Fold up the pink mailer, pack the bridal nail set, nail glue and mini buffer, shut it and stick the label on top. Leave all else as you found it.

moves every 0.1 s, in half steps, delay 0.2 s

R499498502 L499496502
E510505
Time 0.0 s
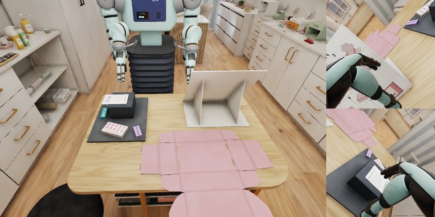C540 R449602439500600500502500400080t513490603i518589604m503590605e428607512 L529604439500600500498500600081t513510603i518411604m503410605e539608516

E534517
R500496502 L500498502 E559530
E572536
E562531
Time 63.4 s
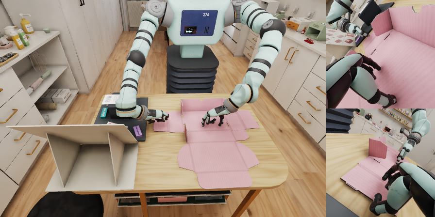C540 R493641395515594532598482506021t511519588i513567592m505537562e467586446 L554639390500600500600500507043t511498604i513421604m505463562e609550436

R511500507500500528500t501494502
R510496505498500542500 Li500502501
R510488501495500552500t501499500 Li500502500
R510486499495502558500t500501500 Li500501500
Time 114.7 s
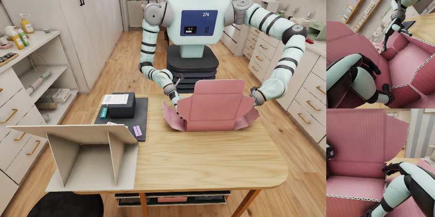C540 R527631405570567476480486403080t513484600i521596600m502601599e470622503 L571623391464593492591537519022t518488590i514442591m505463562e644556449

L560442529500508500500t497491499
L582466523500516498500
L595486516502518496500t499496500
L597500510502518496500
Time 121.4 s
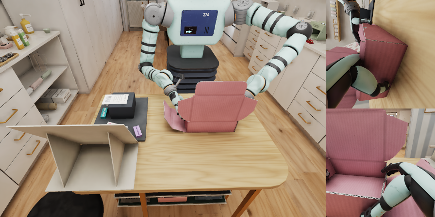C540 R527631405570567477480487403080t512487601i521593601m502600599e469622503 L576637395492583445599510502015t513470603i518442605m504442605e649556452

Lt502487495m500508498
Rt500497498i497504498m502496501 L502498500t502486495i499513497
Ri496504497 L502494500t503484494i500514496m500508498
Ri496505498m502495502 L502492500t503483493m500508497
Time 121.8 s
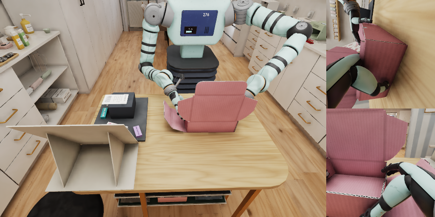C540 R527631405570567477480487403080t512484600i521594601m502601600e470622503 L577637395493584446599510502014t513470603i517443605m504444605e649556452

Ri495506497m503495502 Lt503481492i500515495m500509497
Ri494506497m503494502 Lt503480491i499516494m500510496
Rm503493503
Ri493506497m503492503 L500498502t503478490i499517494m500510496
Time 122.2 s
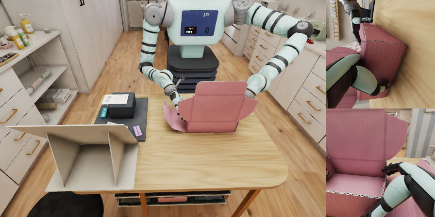C540 R527631405570567477481487403080t512482599i521595601m502601599e470622503 L577636395493584446599510502012t513469603i518445605m503445605e649555452

Ri492506496m504491503 Lt504477489
Rm504490503
Ri491506496 Lt504475488i499518493m501511496
Ri491507496m505489503
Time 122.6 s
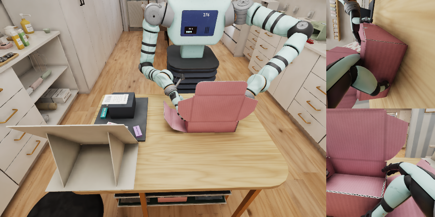C540 R527631405570568477481487403080t512482599i521595600m502601600e470622503 L577637395493584446599510502011t513469603i518445605m503445605e649555452

Ri490508495m505488503 Lt505474487i500519493
Ri490508495m505487503 L498496502498500502500t505473486i500520492m500512495
Ri489508495 L498504504488500501500
Rm506486503 L497510506478498500500t505472485
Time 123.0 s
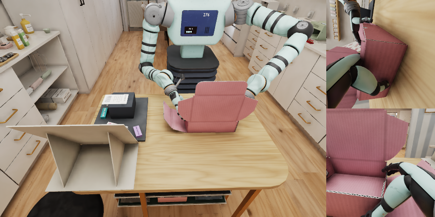C540 R527631405570568477481486403080t512482599i520595600m502601599e470622503 L577636395493583445599510502010t513469603i518446605m504446605e649555452

Ri488509494m506485504 L500502504490500501500
Rm507484504 L500496502512504501500
Ri488509494 L498492500512504503500
Ri487509493m508483504 L498492500t504473485i502517492
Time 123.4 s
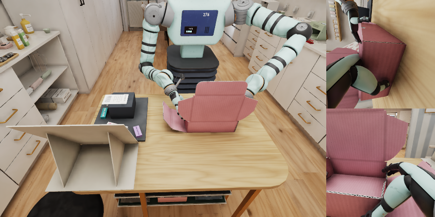C540 R527631405570568477481486403080t512482599i520595601m501601599e470622503 L577637396494583444600509502007t513468603i515449604m503448604e649555452

Ri487510493 L500496500
Rm508482504
Ri486510492m508481504 L498498502500500500500
Rm509480504
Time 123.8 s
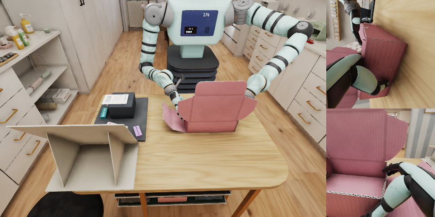C540 R527631405570568476480486403080t512482599i519596601m501601599e470622503 L577636395492583445599511502006t515468603i521450604m503449604e649555452

hold
Ri485511492m509479504
Lt502475486m500507496
Ri484511491m510478504 L498504502494500501500t501481491i495512495m500505498
Ri484511491m510477505 L498510504486500501500t501485494i495510496m500504499
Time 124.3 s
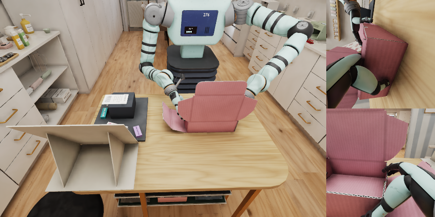C540 R527631405570568476480486403080t512482599i519596600m501601599e470622503 L577636395493584445599510502006t515468602i522450604m503449604e649555452

Rm510476505 L500512504482500498500t501488495i496507497m501502499
L500514504480500498500t500490496i499504498m500502499
Ri483512490m511475504 L500518504480500500500t500491497i500503499m500501499
Rm511474504 L500522504480500500500t499492498i500501500
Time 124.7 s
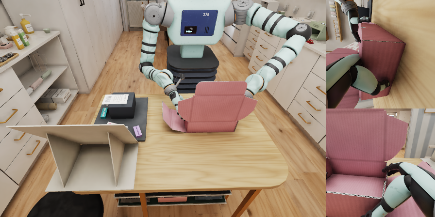C540 R527631405570568476480486403080t512482599i519595600m501601600e470622503 L577636395494578438599510503006t515469603i517451603m504450604e650558454

Ri482512490m511473504 L500520504482502498500t499493498m500499500
Rm511472504 L500518504486504495500i500501500
L496510504491506487500t499494498i500501500
Ri481512489m511471504 L496502504496506480500t499492498i500503499m500502500
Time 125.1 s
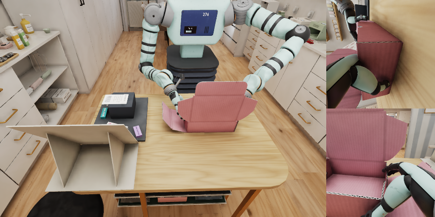C540 R527631405570568476480486403080t512482599i519596600m501601600e470622503 L577637395497575434600507505007t514469603i518450604m503449604e650559453

Rm511470504 L498500502495504484500t500493498
Li500503499
Ri480513488m512469503 Lt500493498
Ri480514488
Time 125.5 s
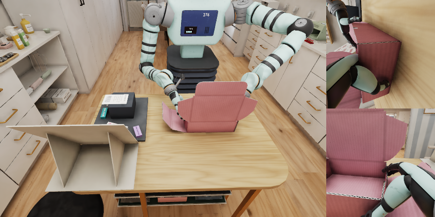C540 R527631405569568476480486403080t512482599i519595600m501601600e470622503 L577637396504576435600497502006t514468603i518450604m503449604e645551449

R502500502m512468503
R500482498502496498500i479514487 Li499504499m500502500
R499460492502496502500i486508493m510475504
R491436491503492514500t501503503i497498502m506487505
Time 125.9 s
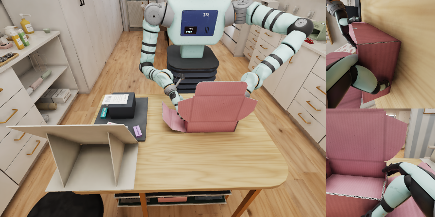C540 R527630404569568476480486403080t512482599i518596601m501600600e470622502 L577637396504575434600497502006t514468604i518450604m503450604e645552449

R479418492505484531500t501505504i499497503m504491505 Lt500492497
R462422493505476537500t500509504i500493503m503491503 Lt500491497
R447436491503468538500t500505501i499494501m501498500 Lt500493497i500506498m500502499
R436456492497458534500t500511503i500497501m500497500 Lt500494498
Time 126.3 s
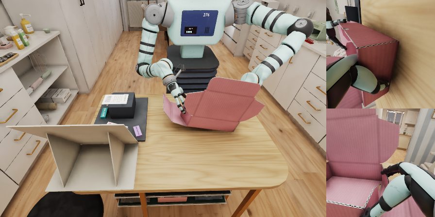C540 R522616402556582485493487401080t513485602i518588604m503593604e463617488 L577637395503575433600497502006t514467603i517449605m503450605e646552449

R428476492494448526500t500511504i500497502m500498501
R427488490492444521500t500501501i500496500m500497502e425446479
R429492490488444517500t500502501i500493500m500493501 Lt501494498i500503499
R435496490487446515500t500504500i500491500m500489501 Li500502500
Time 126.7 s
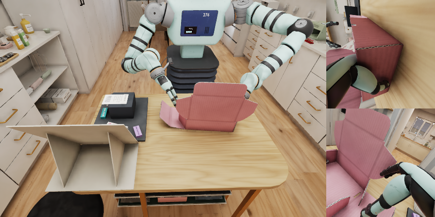C540 R506610401539592499533485407078t513495605i517584606m503589605e445605479 L577637395504575433600497502006t513469603i517451604m503449605e645552449

R443504489485446513500i500497499m500488500 Lt501493498
R451510488481444508500i500497500m500495500e493484483 Lt501495499i500502500m500502500
R457516488480446504500t500503500m500495500e506494480
R463520489478446502500t500503500m500497500e512494477 Lt502494498m500502499
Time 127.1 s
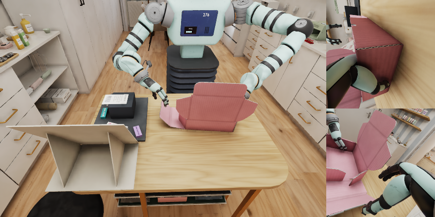C540 R493612398530595502570479431065t513499605i517576605m503578605e439598476 L577637396504575433600497502006t513469604i517450605m503449605e645552449

R467524489478446500500t500503500i500499500 Lt502492498i500503499
R471528487478446500500t500503500 Lt502491497i500504499m500503499
R475532488478446500500t500499500 Lt502492498i500503499
R493546489484450497500t500508500i500494500m500496500 Lt502492497i500504499
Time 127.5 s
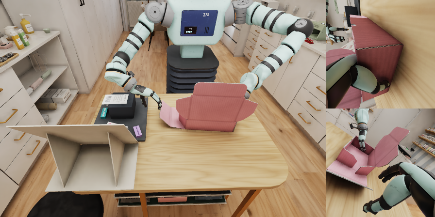C540 R485618395530595498591470470060t513502605i517575605m503575605e441596471 L577637396504574433600497502006t513469604i517450605m503449605e645552449

R515564489491456493500t500502500i501500500m500499500
R519548494496472496500t500507500i500496500m500497500
R510516499t500498500i500503500m500502500
hold
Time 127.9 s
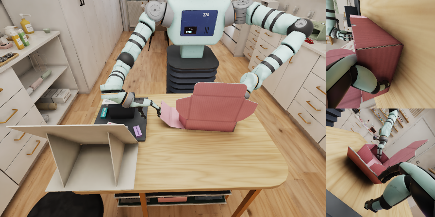C540 R486629392536593501593464503054t513506605i518572606m503573605e450594461 L577637395504575433600497502006t513469604i517451605m503450605e645552449

R500496504500500502500m500502500
hold
hold
R515496517498506498500
